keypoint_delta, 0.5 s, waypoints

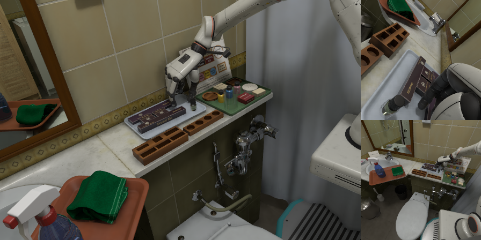R -57 548 970, -15 99 3, -82 -11 -56, 31, tips 21 30 177, 21 102 178, 9 62 106, -14 57 94, -30 55 84. Base. Camera 577, -6 55 83, 99 12 0

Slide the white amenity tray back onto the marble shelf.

R498489499493499495507501504t500507500i500495500m500500499r500500500l500500500 B500500500
